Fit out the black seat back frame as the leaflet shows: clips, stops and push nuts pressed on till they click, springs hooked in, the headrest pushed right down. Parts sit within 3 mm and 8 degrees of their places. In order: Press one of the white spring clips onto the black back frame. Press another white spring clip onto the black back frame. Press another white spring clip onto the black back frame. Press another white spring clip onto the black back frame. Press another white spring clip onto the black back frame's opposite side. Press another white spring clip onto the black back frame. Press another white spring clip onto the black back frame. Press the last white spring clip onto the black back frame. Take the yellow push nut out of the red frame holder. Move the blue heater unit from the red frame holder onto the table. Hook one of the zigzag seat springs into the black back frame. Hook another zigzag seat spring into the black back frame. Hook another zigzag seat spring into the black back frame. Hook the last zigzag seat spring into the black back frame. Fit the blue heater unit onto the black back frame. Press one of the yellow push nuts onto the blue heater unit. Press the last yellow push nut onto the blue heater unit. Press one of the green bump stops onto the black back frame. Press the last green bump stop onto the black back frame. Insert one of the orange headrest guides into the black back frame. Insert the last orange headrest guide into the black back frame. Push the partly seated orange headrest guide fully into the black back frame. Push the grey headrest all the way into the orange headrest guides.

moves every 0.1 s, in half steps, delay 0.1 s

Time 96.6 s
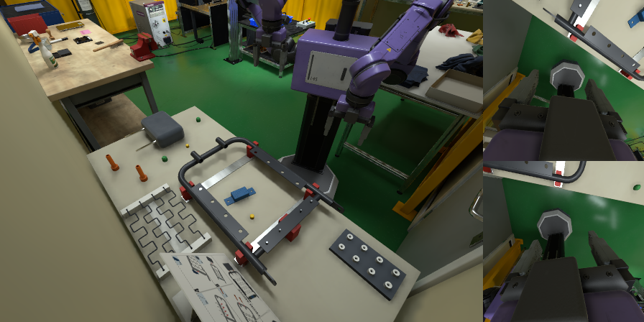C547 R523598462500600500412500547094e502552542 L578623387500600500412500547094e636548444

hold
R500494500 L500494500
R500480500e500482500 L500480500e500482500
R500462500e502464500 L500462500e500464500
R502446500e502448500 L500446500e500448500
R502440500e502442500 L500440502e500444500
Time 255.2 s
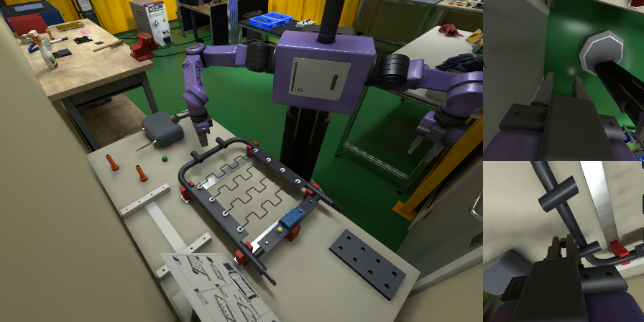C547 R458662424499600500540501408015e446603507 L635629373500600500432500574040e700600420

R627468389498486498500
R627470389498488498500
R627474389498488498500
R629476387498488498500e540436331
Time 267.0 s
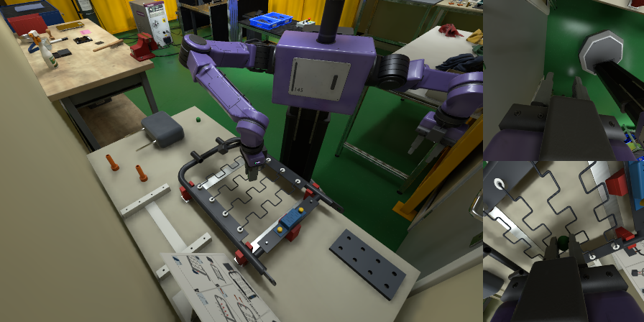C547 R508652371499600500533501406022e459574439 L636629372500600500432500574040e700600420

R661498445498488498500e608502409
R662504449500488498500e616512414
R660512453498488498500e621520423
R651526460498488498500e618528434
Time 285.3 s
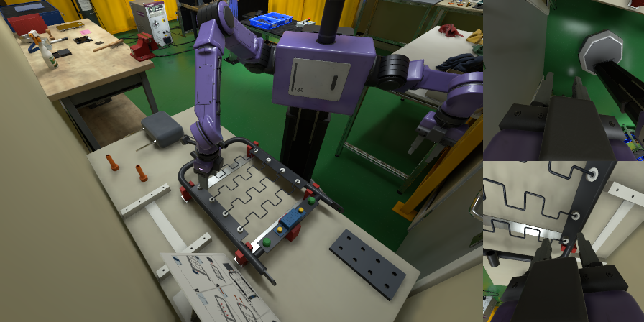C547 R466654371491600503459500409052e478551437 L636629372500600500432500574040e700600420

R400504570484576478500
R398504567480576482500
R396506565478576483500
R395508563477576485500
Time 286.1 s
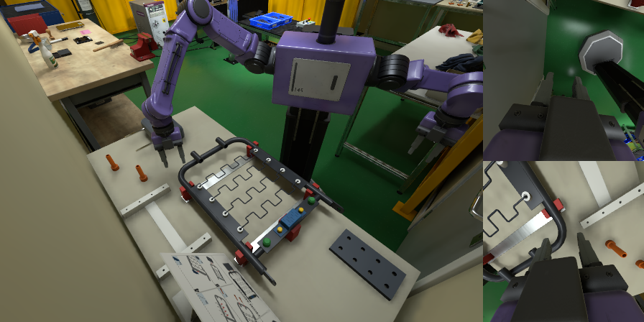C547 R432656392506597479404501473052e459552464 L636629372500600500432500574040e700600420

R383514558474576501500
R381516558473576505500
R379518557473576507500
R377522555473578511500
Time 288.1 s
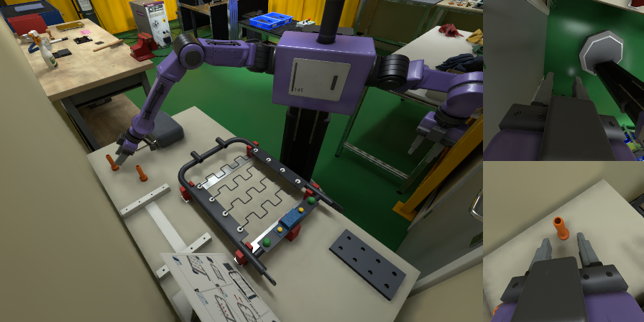C547 R361676418432571480471500596052e453577448 L636629372500600500432500574040e700600420

R487512495
R475526489
R462540484500500498500
R456546483
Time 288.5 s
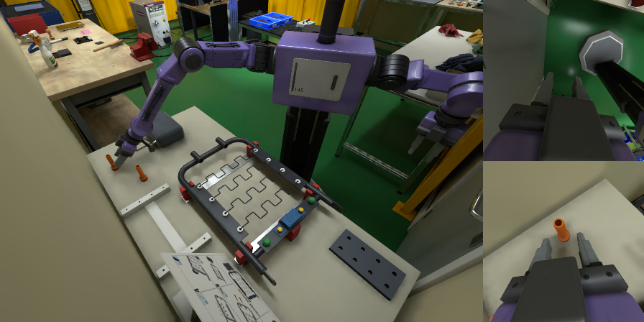C547 R359679417432571480471500596052e452579447 L636629373500600500432500574040e700600420

R459542486
R467534492
R480520496
R490508497498500502460
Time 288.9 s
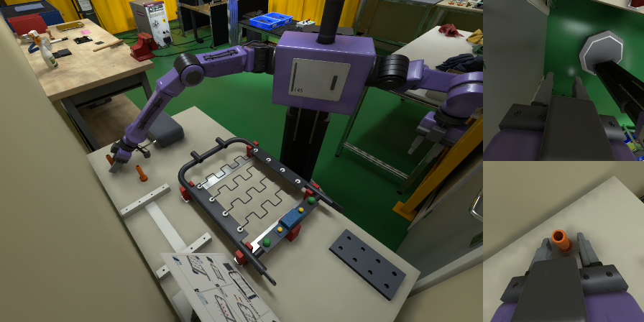C547 R352686415433571480471500596052e450592446 L635629372500600500432500574040e700600420

R498502498500500500460
R500498500500500500465
R500498500500500500500
hold
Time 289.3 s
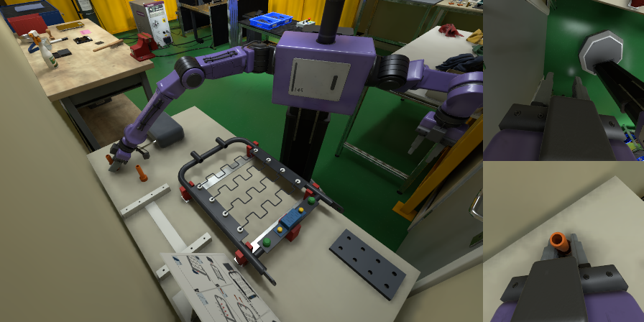C547 R351686415433571480471500596029e450594446 L636629372500600500432500574040e700600420

hold
R500500500
hold
R500498500
R502482502500502500500
R506466505500508496500
R517452514503524490500e526454463
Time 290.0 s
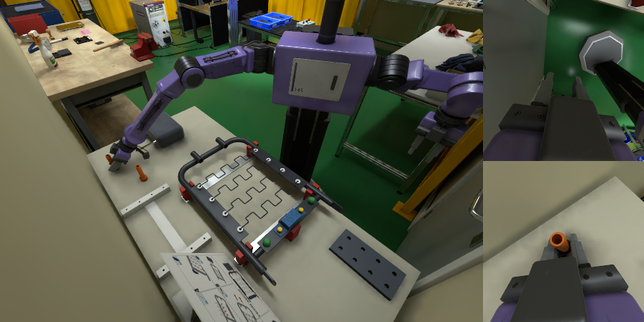C547 R351685415433571480471500596029e451592446 L635629372500600500432500574040e700600420

R527448525504544484500e547456439
R536452536504562478500e552472427
R540460539503572476500
R542470537501576474500
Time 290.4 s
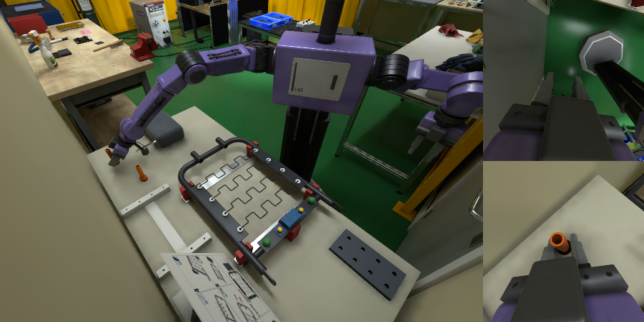C547 R355678418436576493489501599029e456586439 L636629373500600500432500574040e700600420

R544478535497576474500
R549482533495576473500
R551484532491576473500
R553484530489576475500
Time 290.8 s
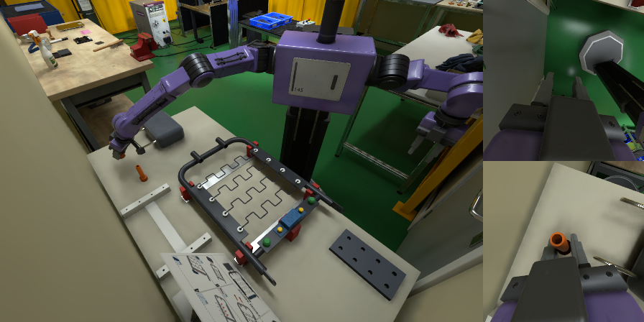C547 R362674424450585516531501595029e461587433 L636629372500600500432500574040e700600420

R553486528486576476500
R554488526484576478500
R556490524480576480500
R556490522478576482500
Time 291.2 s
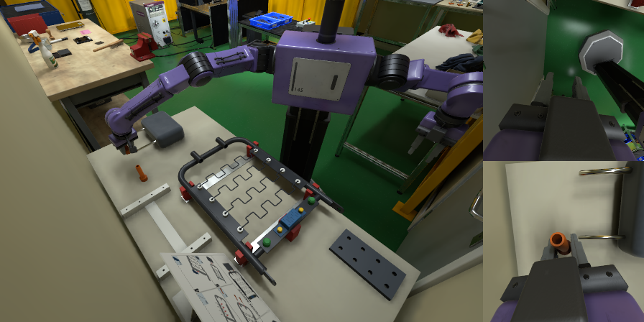C547 R370671428471592526568501574029e460586434 L636629372500600500432500574040e700600420

R556490518478576483500
R555490516475576485500
R555490516475576489500
R553492514473576493500
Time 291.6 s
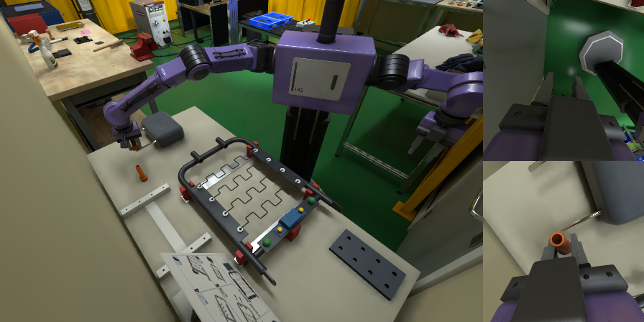C547 R379670431490597522592500539029e459581437 L636629372500600500432500574040e700600420

R553492512472576495500
R551492510472576497500
R549492507474576501500e521444508
R549492507474574503500e528444505
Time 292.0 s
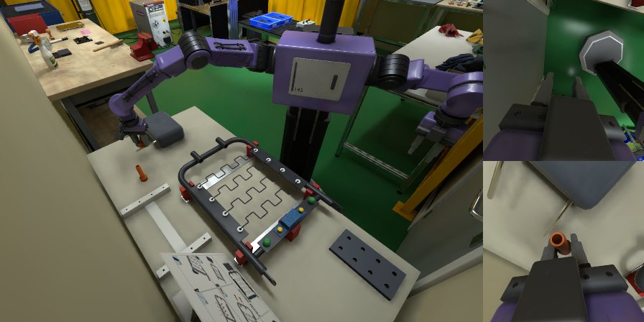C547 R388669433500600509600500497029e460572439 L636629372500600500432500574040e700600420

R548492507475574507500
R546492507475574509500
R546492507476574514500
R546494507478574516500
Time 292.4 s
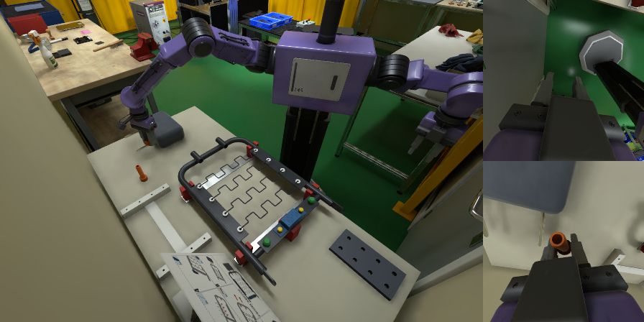C547 R396667434497600494590500455029e465562440 L636629372500600500432500574040e700600420

R544494505480574518500
R544496505484574520500
R544496505486574521500
R544496505487574523500
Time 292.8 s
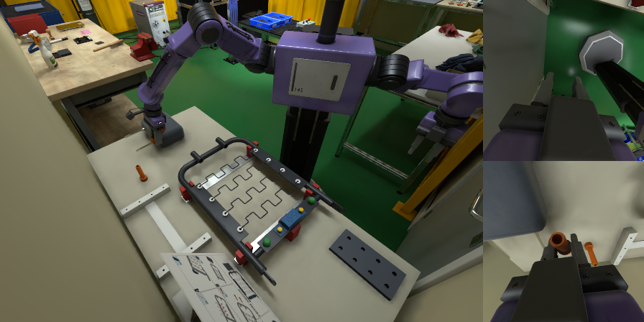C547 R404667435481597486559500419029e474552441 L636629373500600500432500574040e700600420

R544496507489574525500
R544496505493574525500
R544498505495574526500
R544500503499574528500e533484492
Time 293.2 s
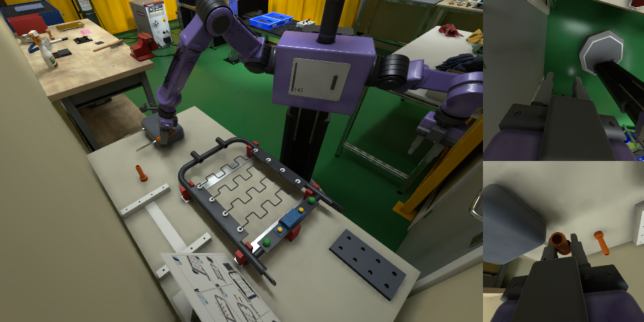C547 R410666436464593490525500403029e479547441 L636629373500600500432500574040e700600420

R544502503501574528500e527490491
R544502503505574527500e524500482
R546504503507574527500e526514469
R548506499511574525500e518522466
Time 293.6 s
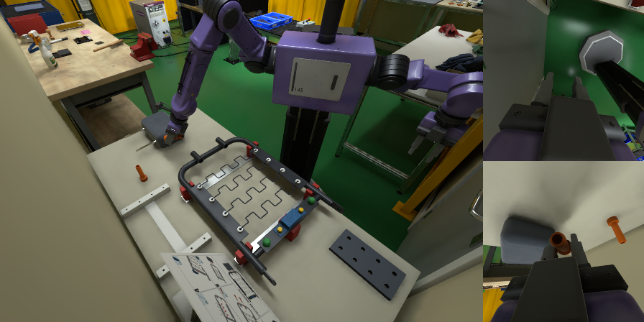C547 R418666436449585511478500402029e486546437 L636629373500600500432500574040e700600420

R547508495513574526500
R545512493514572522500
R543516491514566518500
R538518486513550513500
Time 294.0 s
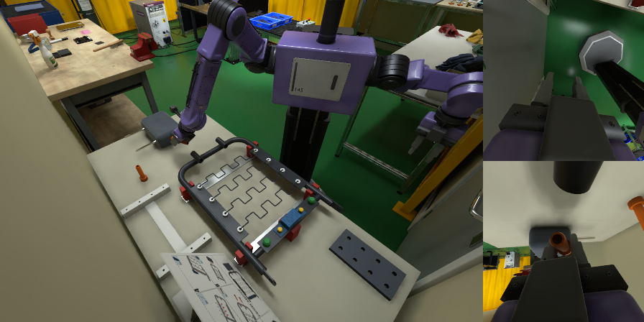C547 R424667436447577536445500417029e488550432 L636629372500600500432500574040e700600420

R532520485509534509500
R521514488506518505500
hold
hold
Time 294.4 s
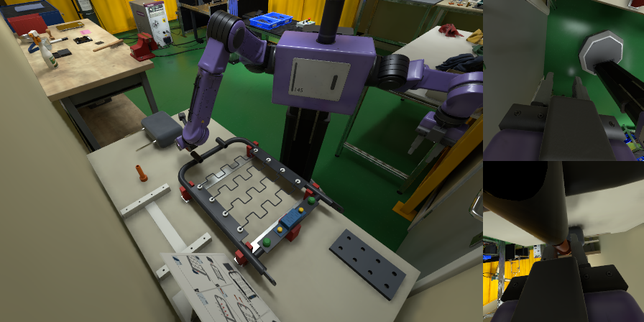C547 R430670433453571553426501433029e487557427 L636629372500600500432500574040e700600420

hold
hold
R507500493500502502500
R516502484
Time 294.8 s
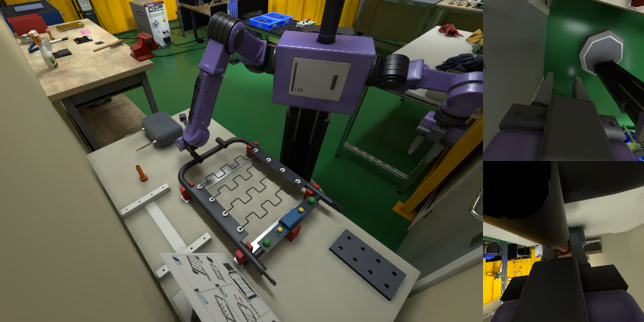C547 R430670433453571553426501433029e487557427 L636629373500600500432500574040e700600420

R522502478
R523500476
R522500478
R523500476
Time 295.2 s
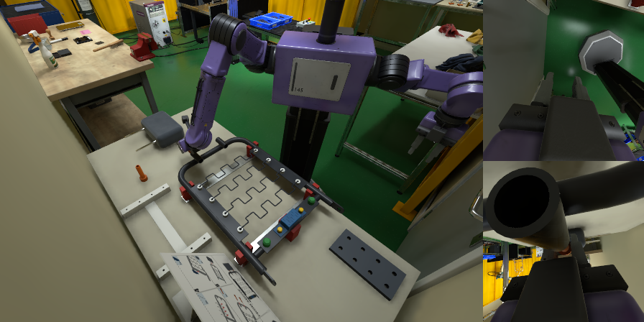C547 R433670430453570553425500434029e489557426 L636629372500600500432500574040e700600420

R527500471
R532500465
R536500462
R534500461
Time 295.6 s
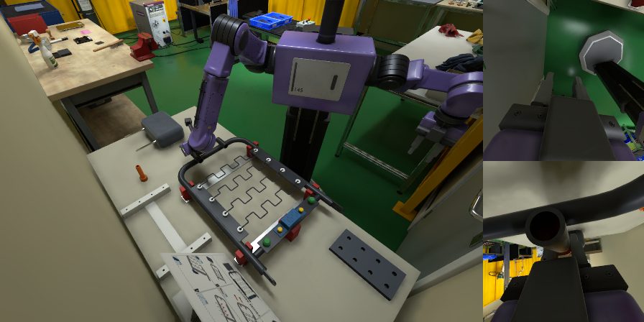C547 R437670426453570553425500434029e491557425 L635629372500600500432500574040e700600420

R532500467
R529500471
R532502465
R536500462e519502492 L507504495
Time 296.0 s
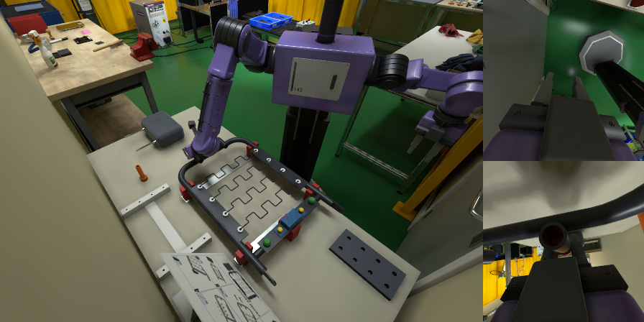C547 R440670422453570554424500435029e493558424 L634629373501600500433501574040e699600420

R537500460 L511506493
R527496471
hold
R513494487
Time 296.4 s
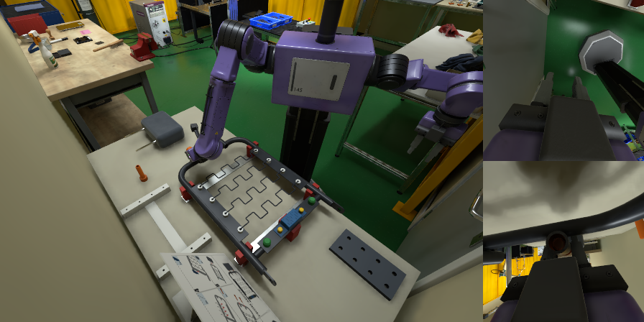C547 R444671419453570554425500434029e495559422 L635629373500600500433500574040e700600420

R509494493 L502502498
L502502496
hold
R507496495
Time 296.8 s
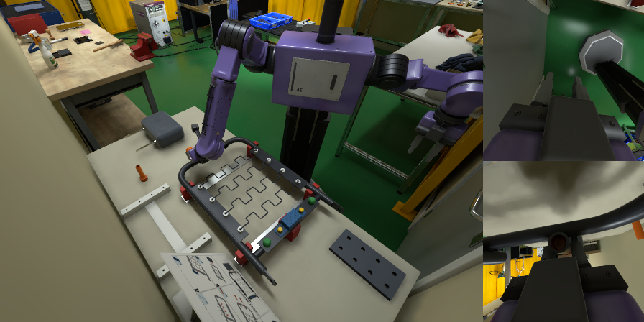C547 R444671418453570554425500434029e495559422 L635629373500600500432500574040e700600420

R504496496 L502502498
R500500498
R498500500498500500523
R498500498
L502500500
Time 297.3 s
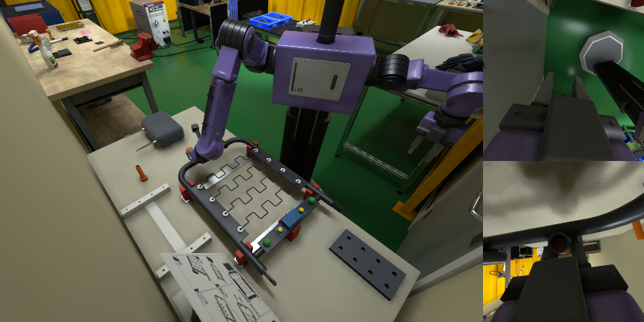C547 R444671418453570554425500434031e495559422 L635629372500600500432500574040e700600420

hold
R502494496
R511482487
R519464476500498500500
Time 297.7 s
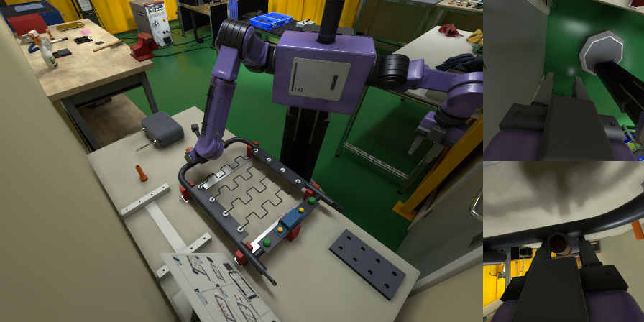C547 R444670417453571553425500434052e495559422 L636629372500600500432500574040e700600420

R522446466500494500500
R502432464500482502500
R465424468502460502500
R426432476504440504500
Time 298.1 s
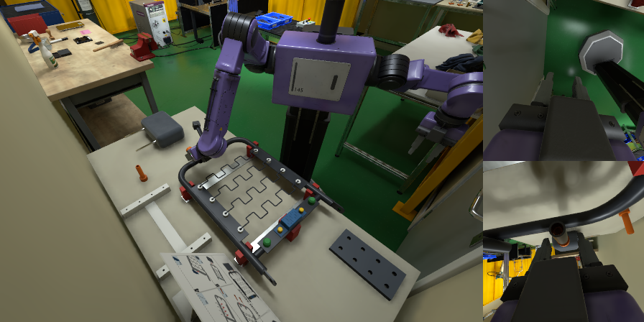C547 R447663413451571551427500432052e498554424 L636629372500600500432500574040e700600420

R397450485504428504500
R384480491503422506500e506480517
R382506493501420506500e506500499
R394524495502424504500e515522477
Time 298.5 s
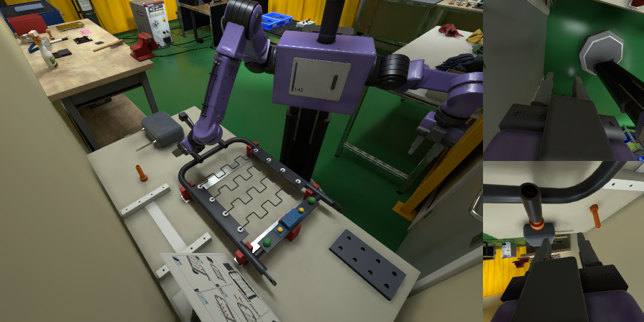C547 R430654409432568528461499408052e499548429 L636629373500600500432500574040e700600420

R416532493500434504500e520536464
R434536495500444502500e512544461
R444538500502450502500e467530484
R446544500502450502500e401512525
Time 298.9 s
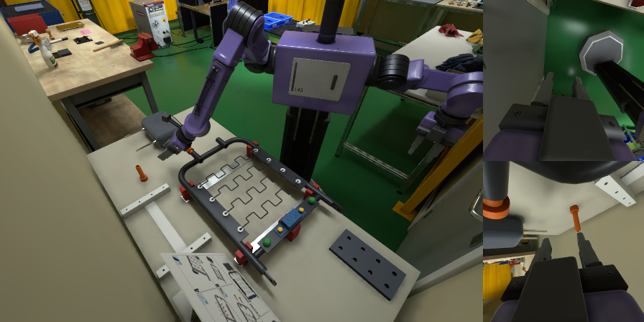C547 R416659408425566501497499400052e500554424 L636629372500600500432500574040e700600420

R444552496500446502500e344504566
R441558488498442502500e317512597
R439566483496436502500e312534616
R444566482496438504500e327552626
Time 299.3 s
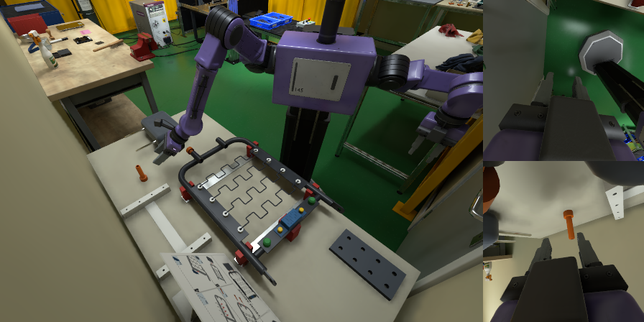C547 R407667407427566480527501404052e475555436 L636629372500600500432500574040e700600420

R451558485496452504500e363560610
R463544488496468504500e406554584
R477526493
hold
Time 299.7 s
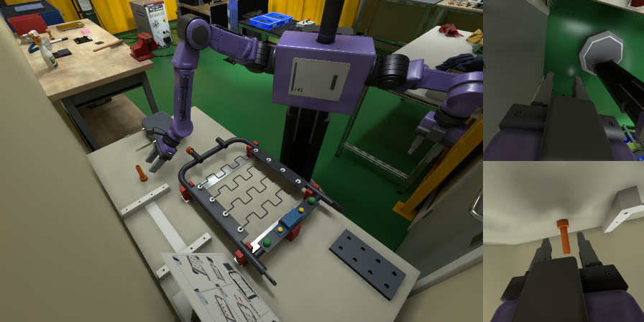C547 R400675405434565462550500413052e459562449 L635629373500600500432500574040e700600420

R496504500
hold
hold
R487512493500500498500e487516511
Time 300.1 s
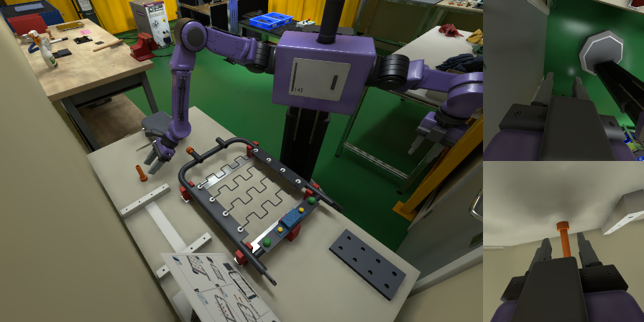C547 R398677404434564460552500415052e456565452 L636629372500600500432500574040e700600420

R476524483500498498500e476532516
R462536476e466554518
R457542473e468560513
R460538478e475556507
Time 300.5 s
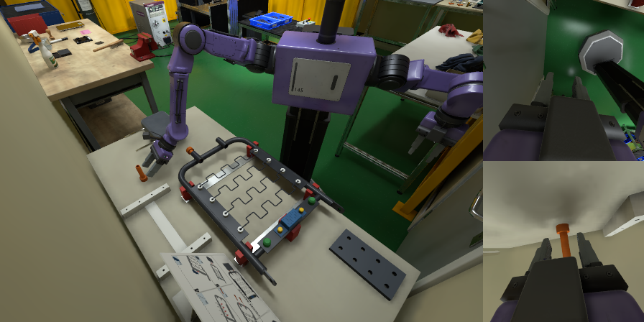C547 R395680402435564459553500415052e453569453 L636629372500600500432500574040e700600420

R468530482e484544500
R481518490e492526499
R492508495500500500460e496512500
R498502500500500500460
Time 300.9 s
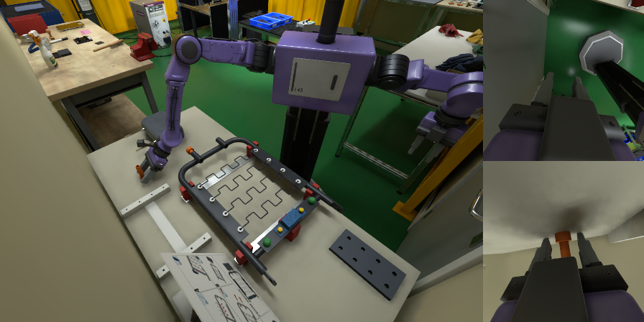C547 R389686399435565459553500415052e449577454 L636629372500600500432500574040e700600420

R500500500500500500462
hold
R500496500
R502480500
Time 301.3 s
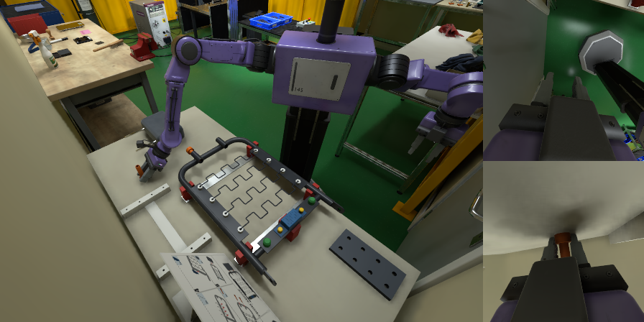C547 R389686399435565459553500415028e449577454 L636629372500600500432500574040e700600420

R506462505502496496500
R523442515509482487500
R543432531519466476500
R563438549528452467500
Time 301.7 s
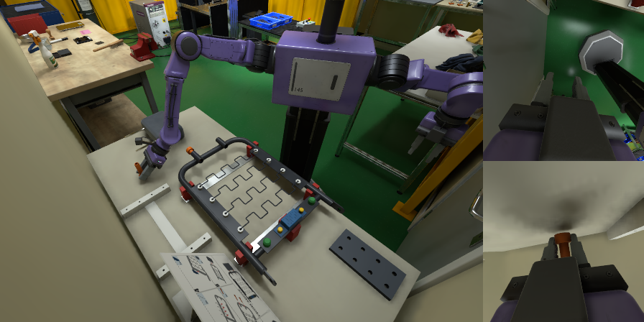C547 R390681399438566459555500417028e450572456 L636629372500600500432500574040e700600420

R576448561534444461500
R583462569540440462500
R585470574544438465500
R586478578550438469500
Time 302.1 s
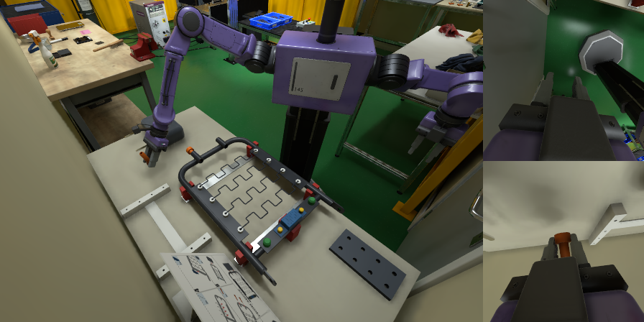C547 R401672408464583457576500436028e453558468 L636629373500600500432500574040e700600420

R586482580551438471500e536454500
R586484582555438478500e538458484
R583484583556438482500
R583486585558438488500
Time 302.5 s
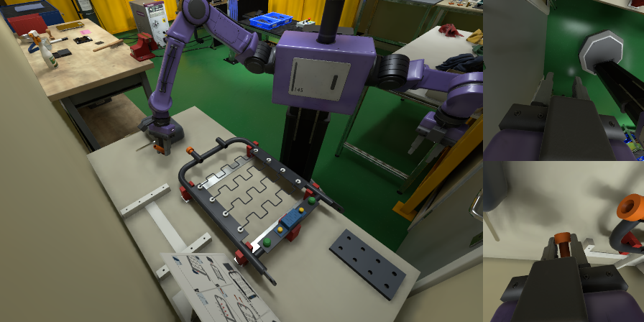C547 R415669420490596474594500466028e459550469 L636629372500600500432500574040e700600420

R581488585557438490500
R581490585559438496500 L500500500
R578490583558438500500
R578492583558438506500e585476417
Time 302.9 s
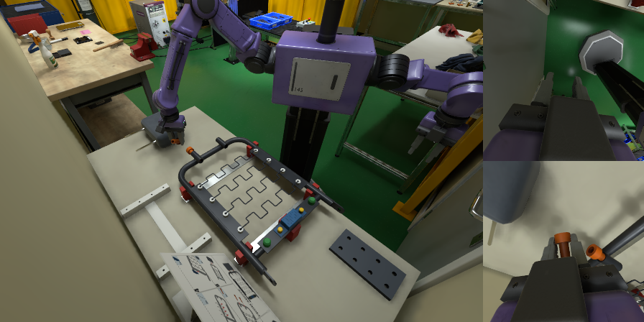C547 R428667434500600503600500500028e467544462 L636629372500600500432500574040e700600420

R576494579557438510500e596484408
R576498575555438516500e616496396
R575502568552438522500e638512380
R574508558550440525500e656536374
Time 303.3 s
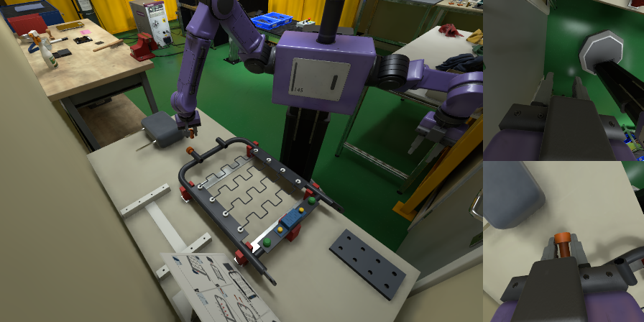C547 R441665447488594532594500534028e483540448 L636629373500600500432500574040e700600420

R572514544544446525500e664556381
R560522525532458520500e637564406
R545526509521474512500
R526522499509486507500
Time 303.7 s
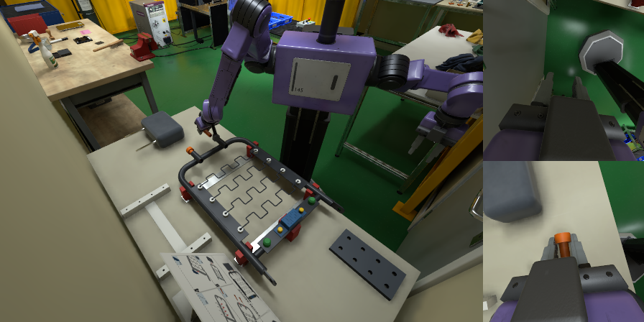C547 R452667455463580547578500562028e508547428 L636629372500600500432500574040e700600420

hold
hold
hold
R502500500
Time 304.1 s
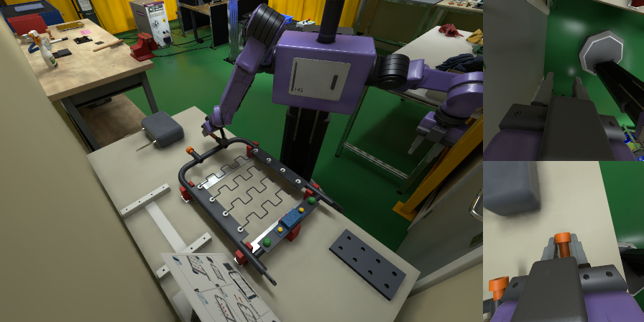C547 R456670454457577548574500567028e515552424 L636629373500600500432500574040e700600420

hold
R505500494
R509498487
R516498480502502500500
R518498478
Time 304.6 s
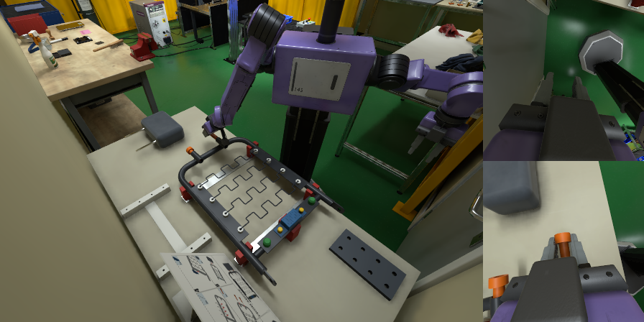C547 R457670453457577548574500567028e516552424 L636629373500600500432500574040e700600420

R521500476
R521500476e503492506
R527500471e499490510
R530500469e497488510
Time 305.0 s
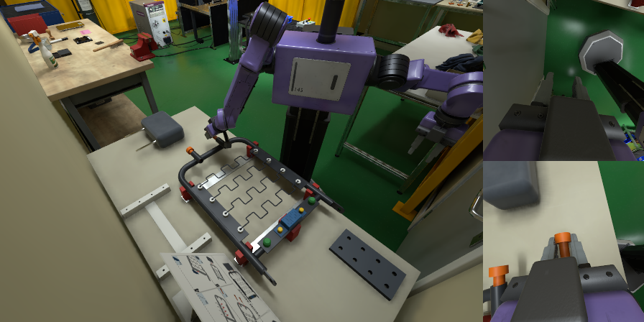C547 R460670449458576549575499566028e517551425 L636629372500600500432500574040e700600420

R534500463e503490508
R534500463e503492506
R534500463e501494506
R530500469e500494504
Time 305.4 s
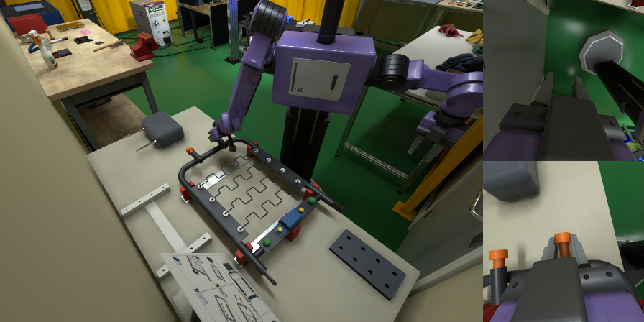C547 R465670443457576549575499566028e517550426 L635629372500600500432500574040e700600420

R525500475
R520500478
R516500484
hold
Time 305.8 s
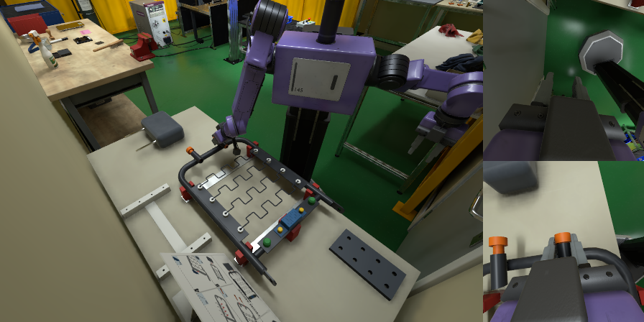C547 R469670439457576549575499566028e518549427 L635629372500600500432500574040e700600420

R509500493
hold
hold
R504500496
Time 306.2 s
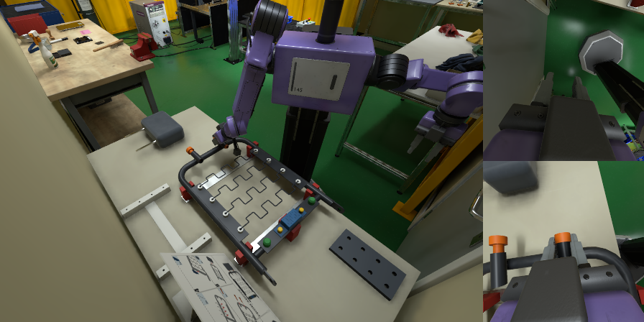C547 R469670439457576549575499566028e518549427 L635629373500600500433500574040e700600420

R502500500498500500524
R500500500
hold
hold
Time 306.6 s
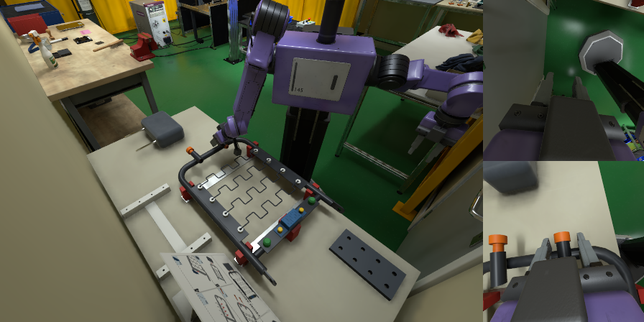C547 R469670439457576549575500567052e518549426 L636629372500600500432500574040e700600420

R498498500
R505488494
R514476485
R523460476498500498500
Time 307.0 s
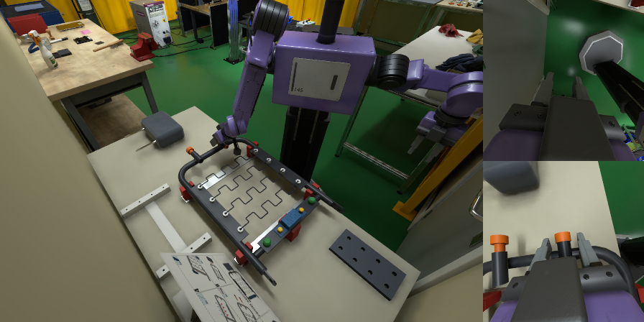C547 R469669438457576548575500567052e518549427 L635629373500600500432500574040e700600420

R523448472
R510442485495500493500e488448555
R488444503489502491500e471442567
R451458521478502482500e435438579
